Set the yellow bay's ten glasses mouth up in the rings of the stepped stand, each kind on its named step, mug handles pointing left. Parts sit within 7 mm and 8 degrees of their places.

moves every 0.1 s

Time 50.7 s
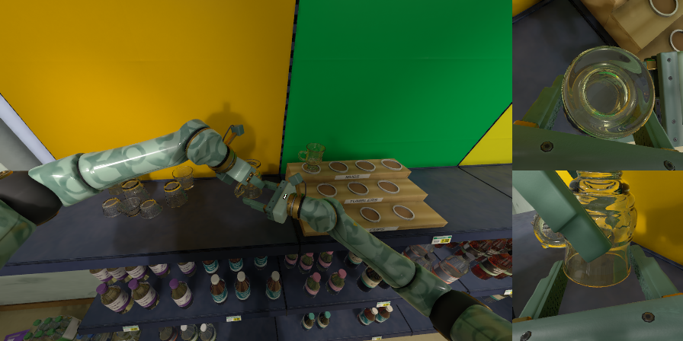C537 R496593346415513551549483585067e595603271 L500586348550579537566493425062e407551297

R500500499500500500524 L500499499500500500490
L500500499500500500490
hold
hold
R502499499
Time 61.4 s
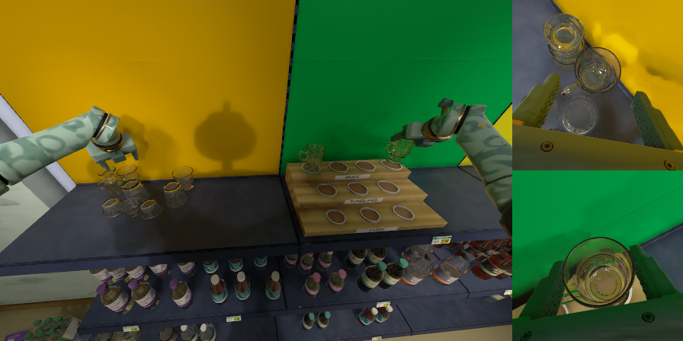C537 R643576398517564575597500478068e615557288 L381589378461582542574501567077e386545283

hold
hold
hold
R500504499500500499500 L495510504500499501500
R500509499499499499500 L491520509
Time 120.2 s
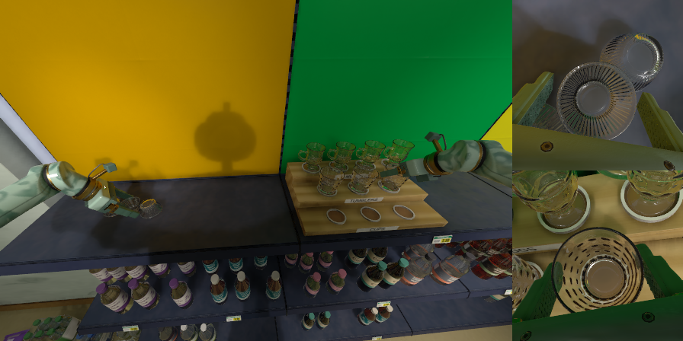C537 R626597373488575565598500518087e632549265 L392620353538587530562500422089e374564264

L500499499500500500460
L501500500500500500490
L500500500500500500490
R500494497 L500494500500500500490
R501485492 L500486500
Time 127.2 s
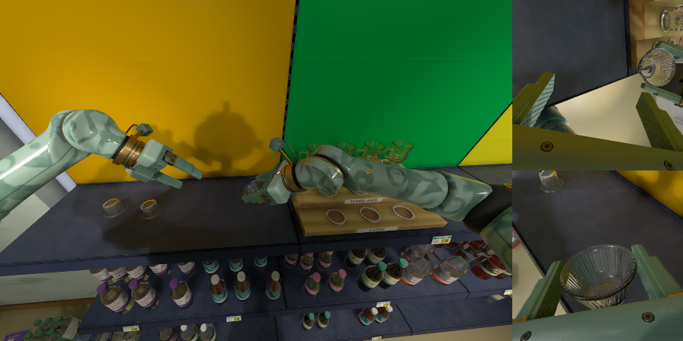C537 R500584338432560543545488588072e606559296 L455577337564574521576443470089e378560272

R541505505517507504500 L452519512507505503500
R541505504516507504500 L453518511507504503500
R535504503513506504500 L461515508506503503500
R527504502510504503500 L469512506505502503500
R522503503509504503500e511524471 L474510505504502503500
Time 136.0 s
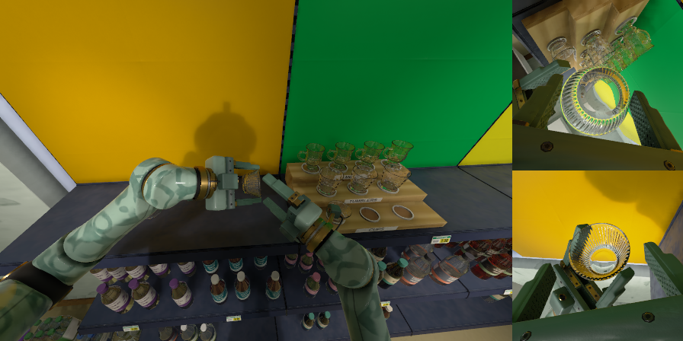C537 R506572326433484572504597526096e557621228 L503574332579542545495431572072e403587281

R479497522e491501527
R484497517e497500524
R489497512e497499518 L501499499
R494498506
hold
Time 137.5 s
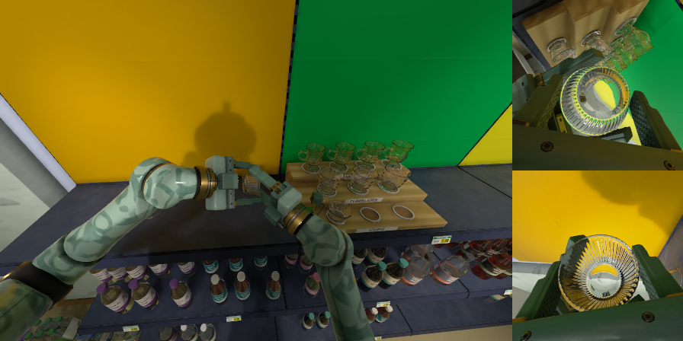C537 R499570335433484573504597525072e554621239 L503574332579542545495431572072e403587280

hold
hold
R500499500
R501499500 L498499499
R505501500500500498500 L488494493
R509503500500500495500 L476488486
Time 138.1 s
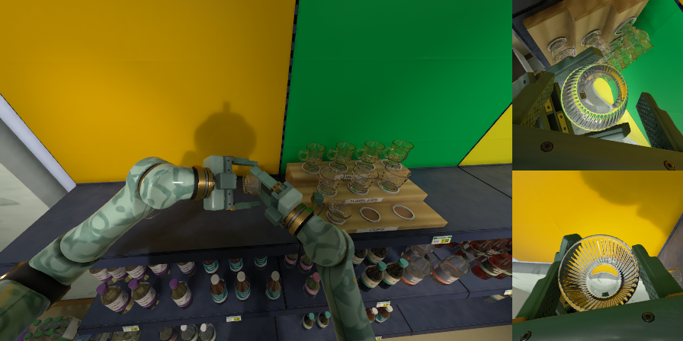C537 R499571335433485573505597525072e555621238 L501573330579542545495431572089e402587279

R514504500501500493500 L465488483502502503500
R519505501501500491500 L460492485504504506500
R525508502501500488500 L463501493506506510500
R530510503500500486500 L468510501508508513500
R534511504500500486500 L471514506509509514500
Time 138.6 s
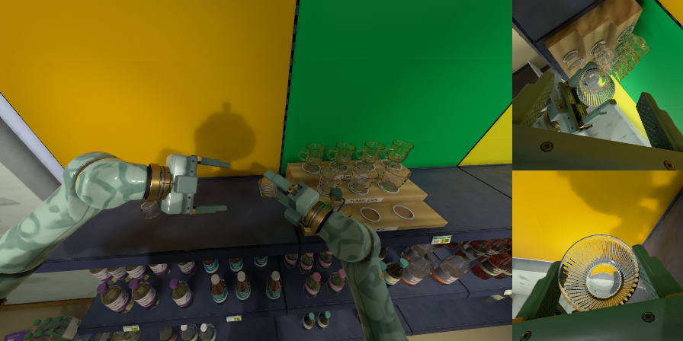C537 R511575335431497572523594526072e570621242 L482571326576548543511425565089e386579270

R534511503501500485500 L471515506509509514500
R533510502501500485500 L471515505509509514500
R533510502501500485500 L470515505509509514500
R533511503500499485500e544482503 L470515505509509514500
R534511503500499485500e542480501 L471515506509509514500
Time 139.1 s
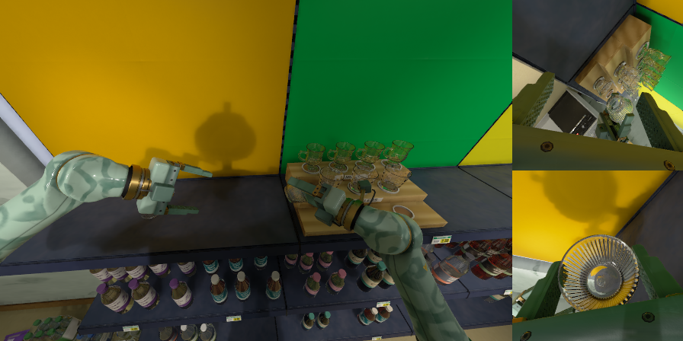C537 R529581337432516572548583527072e592614244 L466580329569560540540422548089e377572263

R534511503501500485500e538480499 L471514506509509514500
R534511503501500485500e534481497 L471514506509508514500
R534511502501500485500 L470514505509508514500
R534511502500500484500 L470515505508509514503
R534511503500500484500 L470514506508509514500
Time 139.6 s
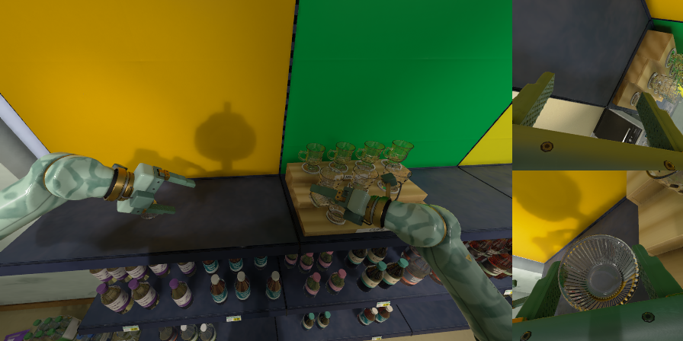C537 R547587338439533572569566528072e611603243 L451588332559570540565429526092e372566257

R534510503501500485500 L470514507509508514500
R534510503501500485500 L471514507509508514500
R535510503500500485500 L470514506509508514500
R535510502500500485500 L470514506509508514500
R535511502501500485500 L470514506509509514500
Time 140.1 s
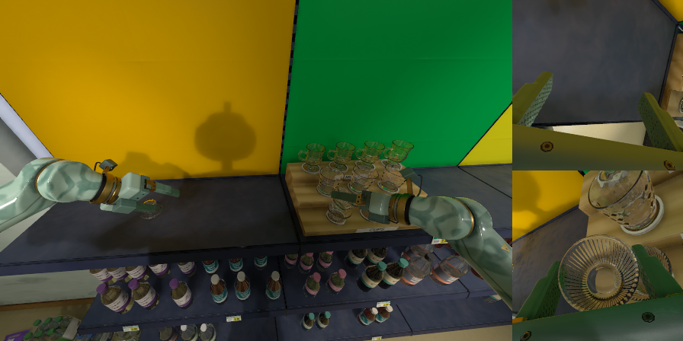C537 R564592340449547572584547529072e622591239 L436595336549576544582444506092e368562252

R535510503501500485500 L470514506509509514500
R535510503501500485500 L470514506509508514500
R535509503501500484500 L470513507509508514500
R535510502500500484500 L470512507509509514500
R535510503500500485500 L470513507509508514500
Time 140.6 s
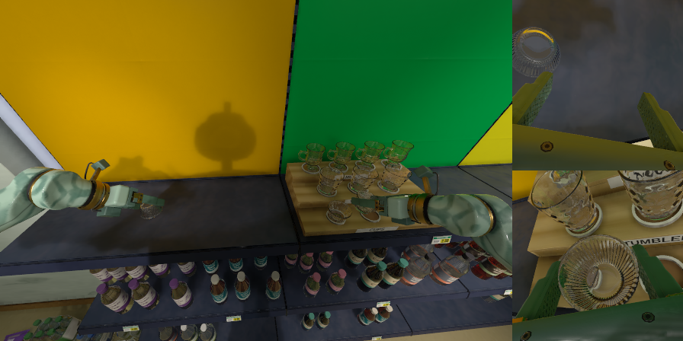C537 R584598341465559573594518530072e629581236 L419603340536579550593470481092e366560247

R533510504501500486500 L471513507509508514500
R527511506501500488500 L472512506508508513500
R520513509500501491500 L474511505508507512500
R510513512 L478510505507506510500
R502511512 L483507504505505508500
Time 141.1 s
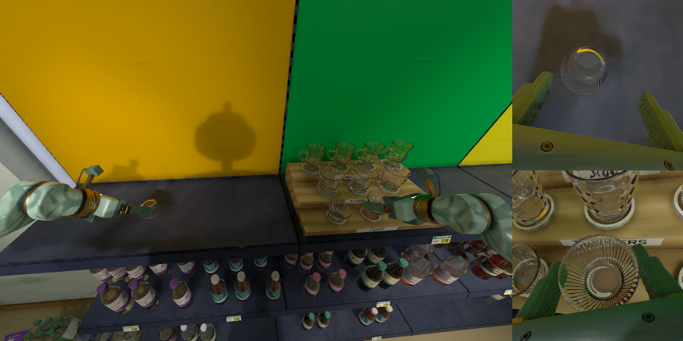C537 R597605346477564573595500530072e631577237 L405610343526577558593495465092e365559244

R499507507 L490503502
hold
hold
R500499499
R500500500 L501501501501500501500
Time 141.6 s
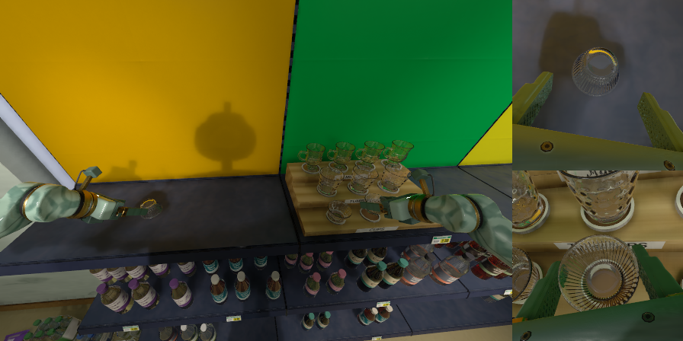C537 R597607348477564573595500530072e631578238 L402610344524577559593499463092e365559244

R500505500501500500500 L503510508
R500509499502500500500 L506519514
R500510499 L508523519
R500509499 L508524520
R500508499 L507520517
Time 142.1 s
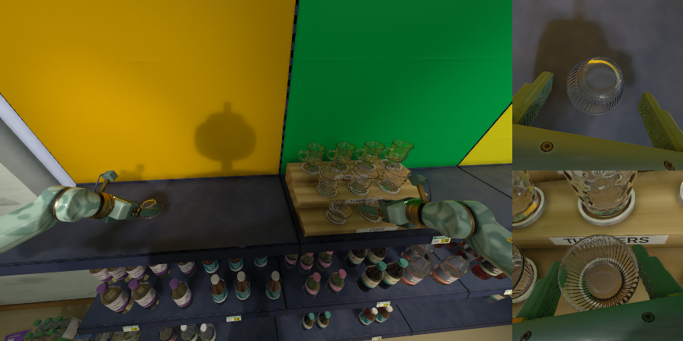C537 R597611347477563574595500530072e629581237 L405620351524577559593500462092e369567251

R500506499 L505515512
L502510506
R500500499 L501507502
L500504501
R500500500
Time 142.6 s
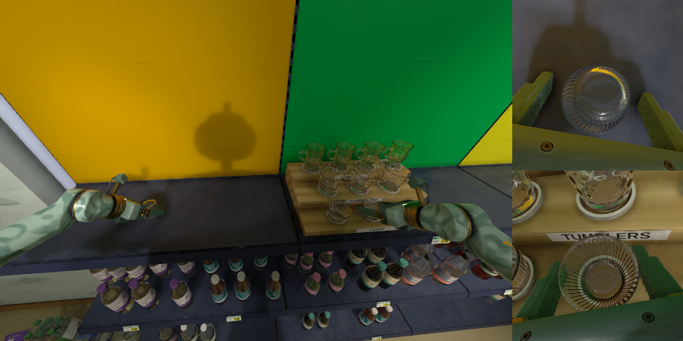C537 R597613347477563574595500530072e629582237 L407625355524577560593500462092e372570254

hold
R500500501500500500515 L500502500500500500492
hold
L500501500500500501492
hold
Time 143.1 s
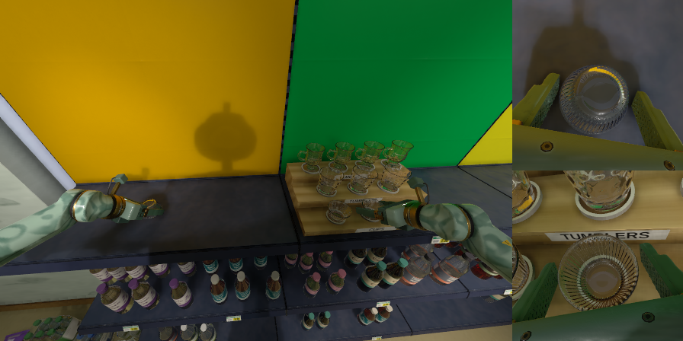C537 R597613347477563574595500530087e629582237 L407625355524577560593500462078e371570254

L499502501500500501492
hold
L499502501500499500492
hold
L499502500500500501492
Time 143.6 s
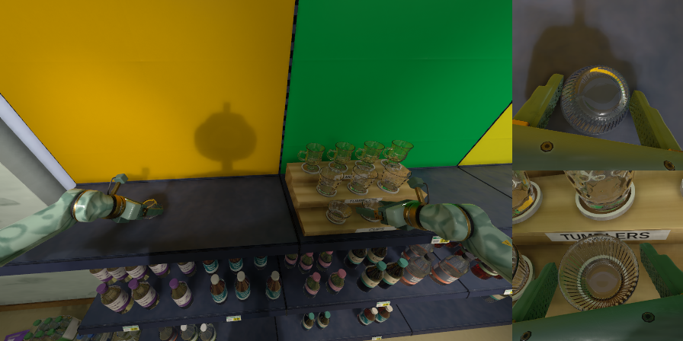C537 R597613347477563574595500530087e629582237 L407625355524576560593500463072e372570254

hold
hold
R502491494 L499492500
R504482487 L500483500498500500500
R505473480 L508475497496498497500
R504469477500500502500 L518475493494495493500
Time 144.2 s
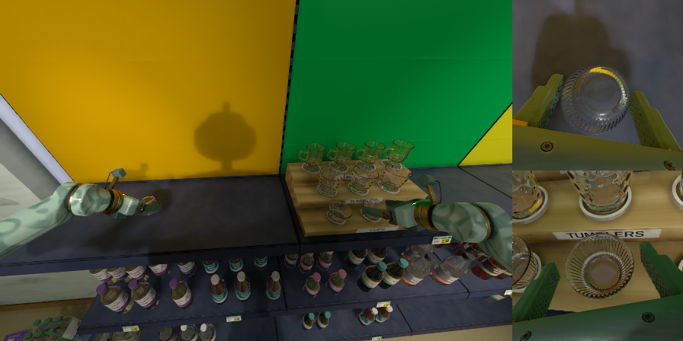C537 R598606342477563574595500530087e631578232 L408619355524578558593498464072e371568254

R493472477500500507500 L528480490492493489500
R479478480499500512500 L534486489491493487500
R470485485499500515500 L535490490490493486500
R467491490499499516500 L535490490489492486500
R466494491499499516500 L535490489489492486500
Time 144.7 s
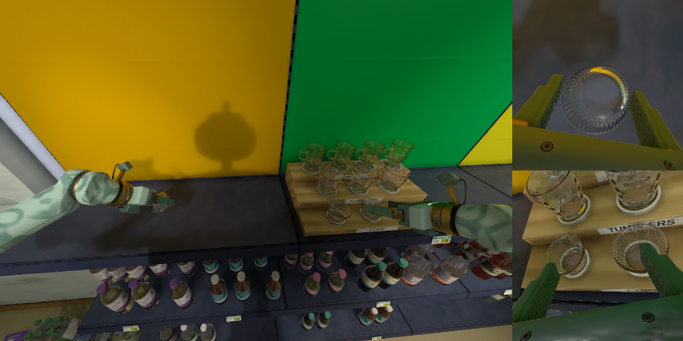C537 R587596333464558573593520530087e629581226 L425611349535580548594472480072e373568258

R467495491499500516500 L536490488490492487500e505501509
R467495491499500516500 L536489488490492487500
R466494491499500516508 L536489488490492486500
R466495492499500516500 L535490489489492486500
R466495492499500516500 L535489489490492486500
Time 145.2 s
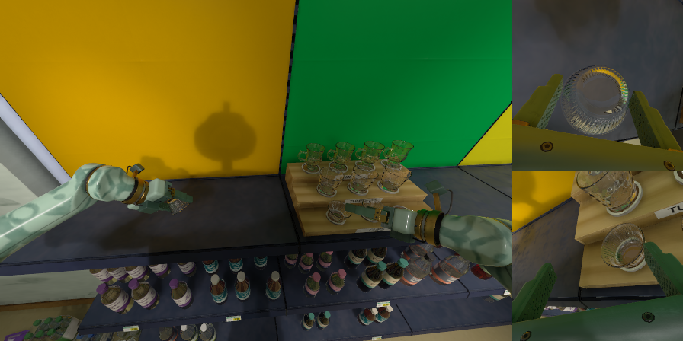C537 R569593329449546573583547529095e622591225 L444606343548579539585447502072e376571263

R467494491499500516500 L536488489490492486500
R468494491499500516500 L536489489490492486500
R468494491499499516500 L536488489490492486500
R467494491499499516500 L535489489490492486500
R467494492499500516500 L535488489490492486500
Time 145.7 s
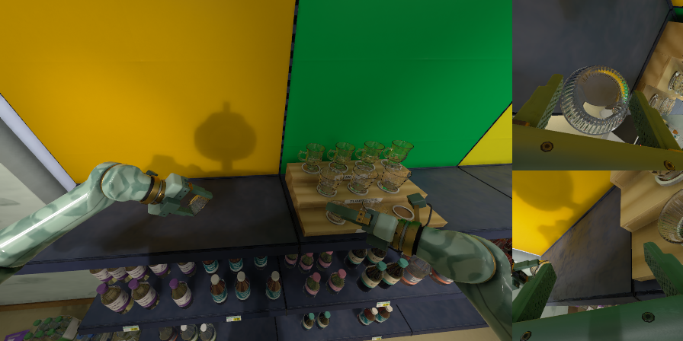C537 R553590325438532572568568528095e610603223 L461601338560573533569432524072e381576267

R467494492499500516500 L535488490489492486500
R468494491499500516500 L535488490489492486500
R469494491499500516500 L535488490490492487500
R468495491499500516500 L536488489490492487500
R468495492499500516500 L535488489490492486500
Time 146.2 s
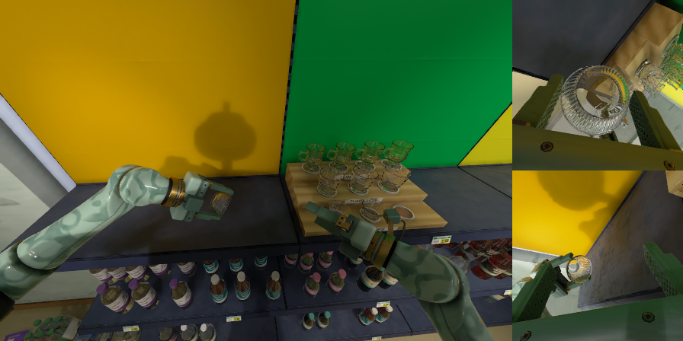C537 R534587320431512572542587526095e593613219 L482594332573561530543424549072e390584271

R469495492499499516500 L535487490490492486500
R469494491499499515500 L534488490490492486500
R471494491498500514500 L534488491490492486500
R473494492499500514500 L532489491491492487500
R478495493499500512500 L527490492492494490500
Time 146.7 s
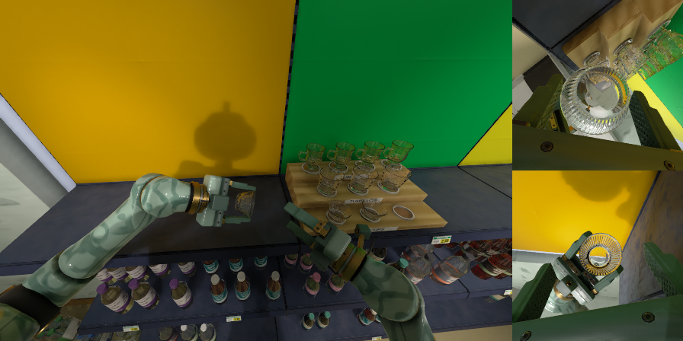C537 R520584316430496571519595524095e574618213 L499588327582548531518427566072e402594273

R483496495499500509500 L521492493494495492500
R490498497500500505500 L512495496497497495500
L504498499499499498500
hold
hold
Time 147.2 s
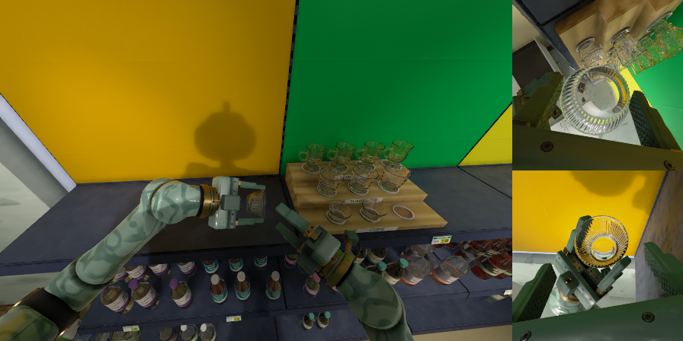C537 R514583314431488571508597524095e569618211 L506585325584543533506431573072e407598273

R490499511499501498500
R480499522499503497500
R476499525
R478499523499501498500e478505525
R484498518e488504523
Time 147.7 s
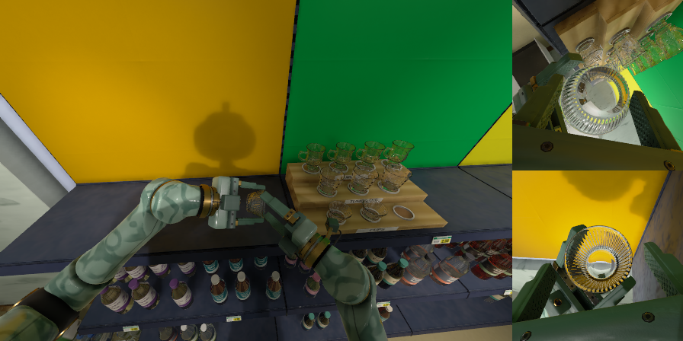C537 R505583324433491573512597522095e558620221 L506585325584543533506431572072e407598273

R489498513e493502517
R494499506e496501509
R498499502
hold
R500499500500500500492
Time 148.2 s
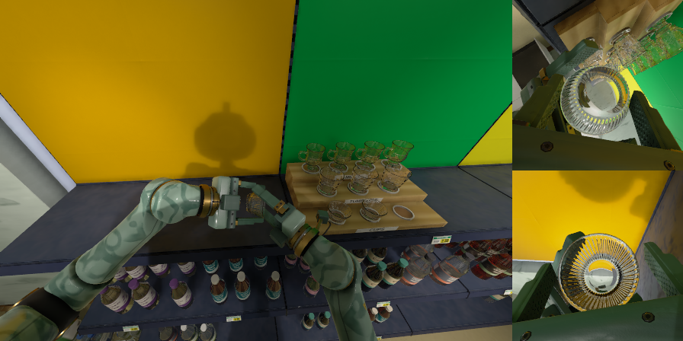C537 R502582328433492574512597522095e555621226 L506585325584543533506431572072e407598273

hold
R501500499500500500492
hold
R500500499500500500492
hold
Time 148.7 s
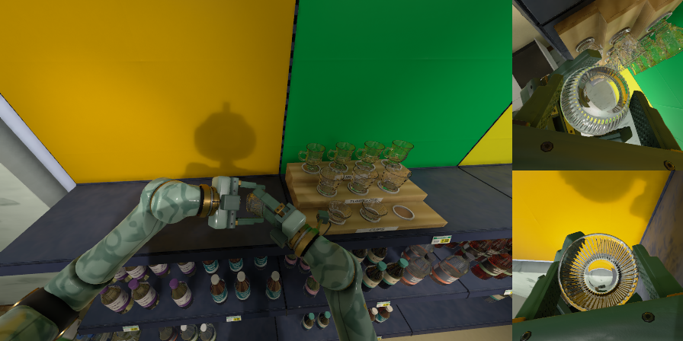C537 R502582328433492574512597522073e555621226 L506585325584543533507431572072e407597273

R500500500500500500492
hold
R500500500500500500492 L500500499500500500517
hold
hold
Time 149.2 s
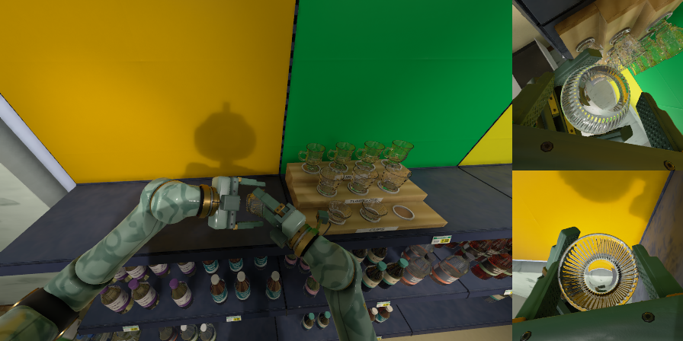C537 R502583328433492574513597522072e555621226 L506585325584543533507431572089e407598273

hold
R501499500 L499499499
R508500500500500498500 L491495496
R517502501500500494500 L481490492
R529504501499500490500 L471487488
R540506503498500486500 L466487485
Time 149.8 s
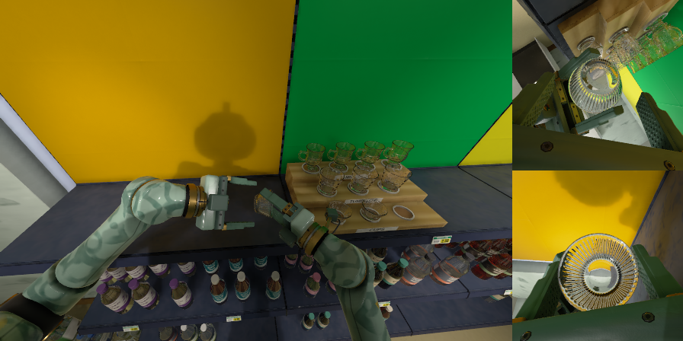C537 R509584328432498574520596521072e562621228 L498582322584543533506431572089e401596270

R548507504497500484500 L465494484
R553508504497500482500 L466503484500500500521
R555508504497500481500 L470508485
R556507504498500481500 L476509487
R556508504497500481500 L486506493
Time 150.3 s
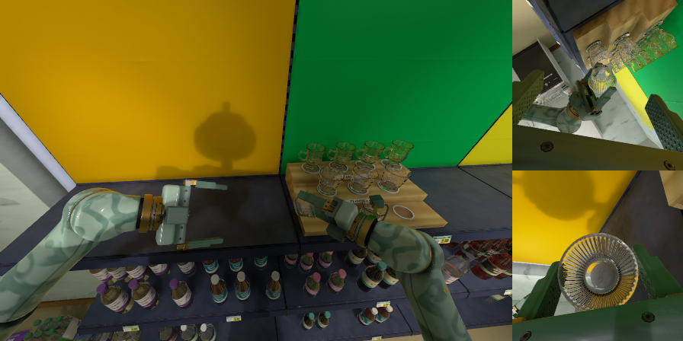C537 R536588330436524573550585517072e591615234 L481583314584543533506431572110e386593255

R557509504497501481500
R557509505497501481500
R557508505497500481500
R557508504497500481500
R557507504497500481500
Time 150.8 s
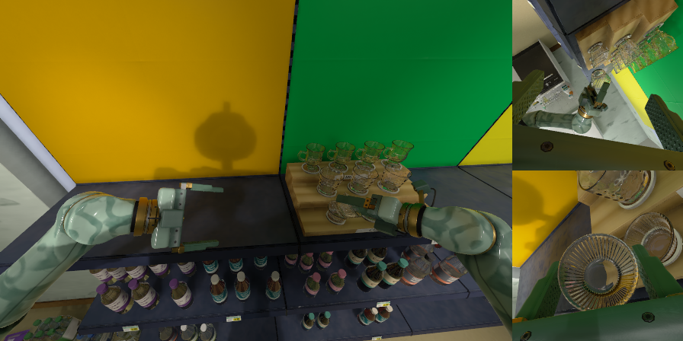C537 R566592332449549571577563512072e615599233 L480583314584543533506431573110e385593253

R557508504497500481500
R557508504497500481500
R557507504497500481500
R558507504497501481500
R558507503497501481500
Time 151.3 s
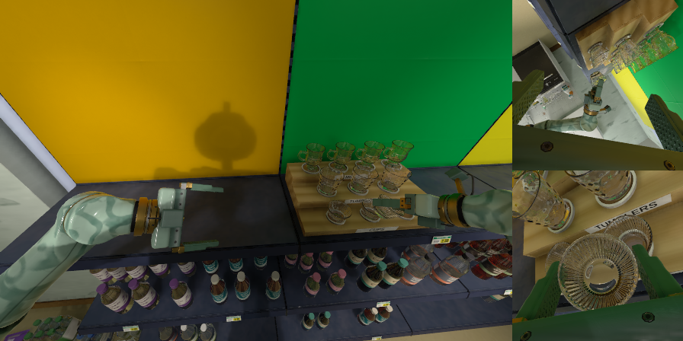C537 R597596335469567567594534510072e628583230 L480583314584543533506431573110e385593253

R558507504497500481500
R558509507497500481500
R554511512498501482500
R540515519498501486500
R524518525499500491500
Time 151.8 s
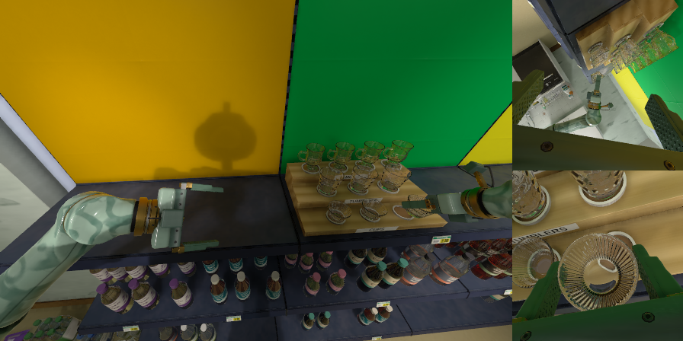C537 R623601339490576565599505510072e633572234 L480583314584543533506431573110e385593254

R510516525
R502513521500501499500
R499508512
hold
hold
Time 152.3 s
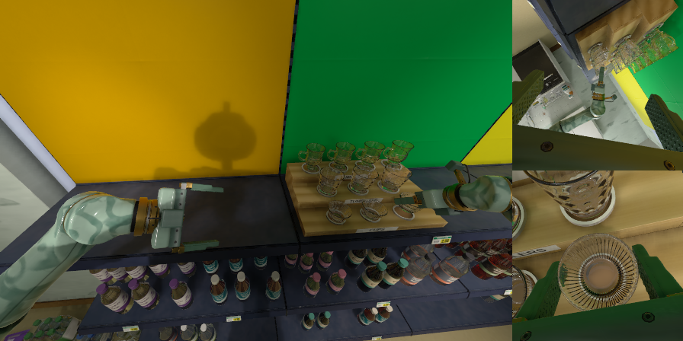C537 R628607349494577564600500509072e634569242 L480583314584543533506431573110e385593253

hold
hold
hold
R499500500 L499500500
R499500500 L499500500
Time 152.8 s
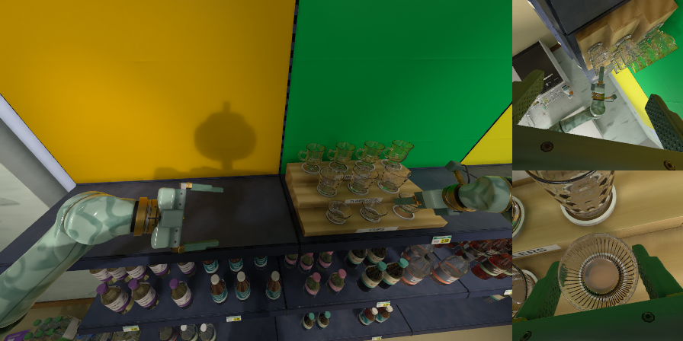C537 R628607349494577564600500509072e634569242 L480583314584543533506431573110e385593253

L499500500
hold
hold
R500504500502500500500
R500509500503500499500
R501510500
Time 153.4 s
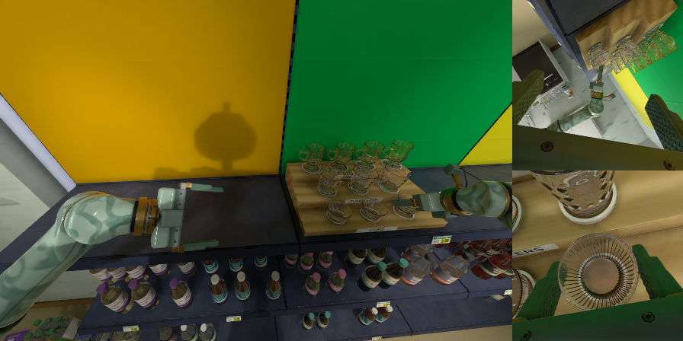C537 R627610349495575566600499509072e633572241 L480583314584543533506431573110e385593253

R500509500501500500500
R500507500
R500506499500500500515
R500503499
hold
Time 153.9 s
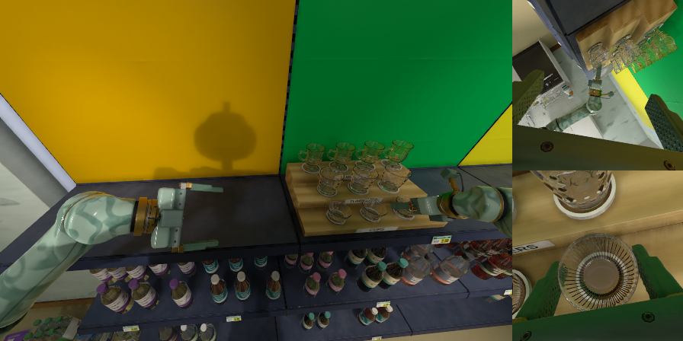C537 R628613349495575566600499509072e633574241 L480583314584543533506431573110e385593253

hold
hold
hold
R500498499
R500492495
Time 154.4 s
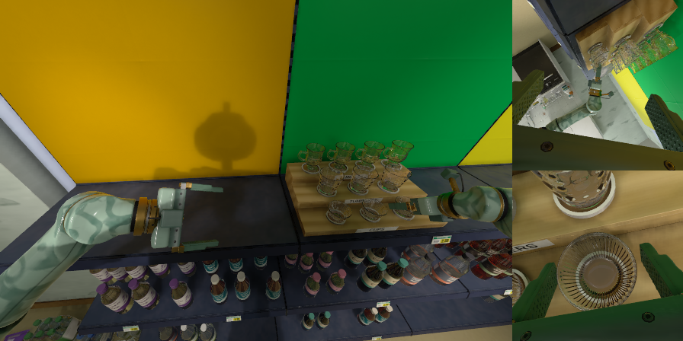C537 R628613349495575566600499509087e632574240 L480583314584543533506431573110e385593253

R500483490
R501474486e504492487
R501469482e503494484
R501468480e502496484
R502468480500500500523
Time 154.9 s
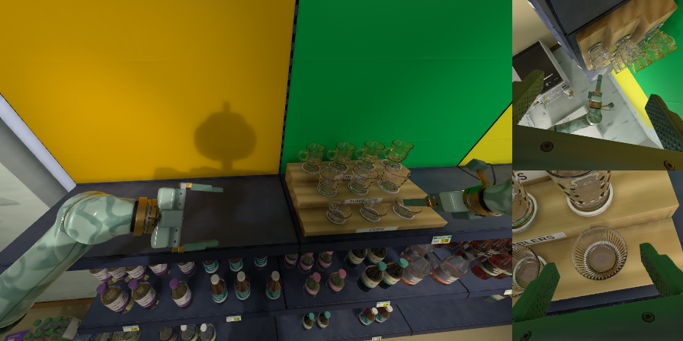C537 R628598340495575566600499509087e634570234 L480583314584543533506431573110e385593253

R502472481
R501479482
R501488488
hold
hold
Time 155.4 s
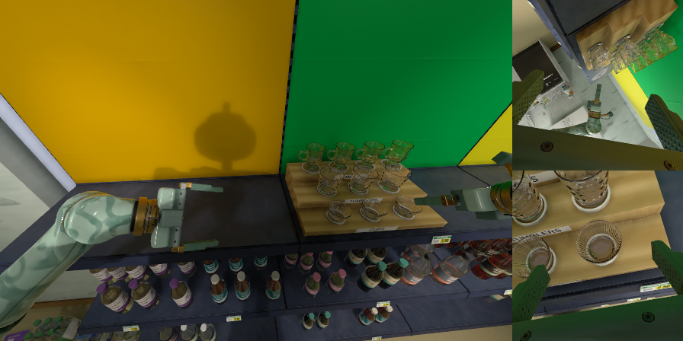C537 R629591334495575566600499509110e634571229 L480583314584543533506431573110e385593254

hold
hold
hold
hold
hold
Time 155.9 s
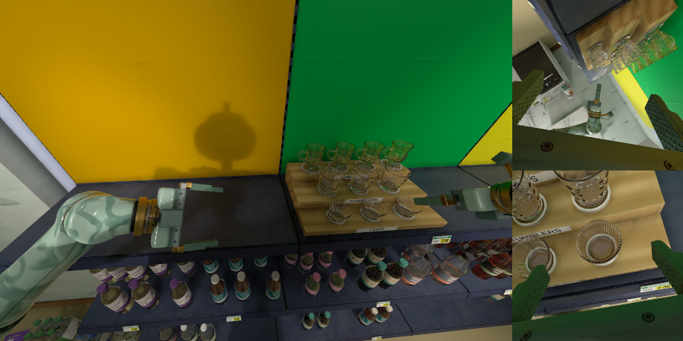C537 R629591334495575566600499509110e634571229 L480583314584543533506431573110e385593253

hold
R500499500
hold
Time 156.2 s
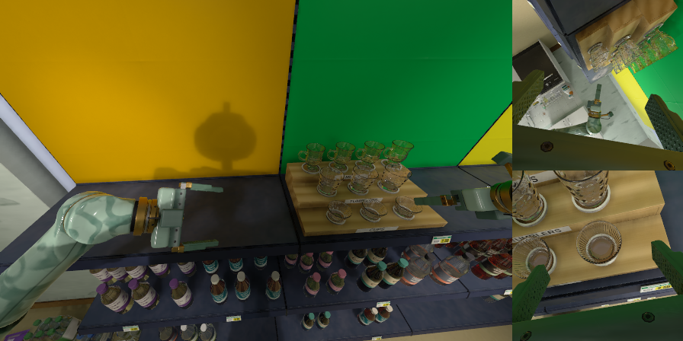C537 R629591334495575566600499509110e634571229 L480583314584543533506431573110e385593253

hold
hold
hold
hold
hold
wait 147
done
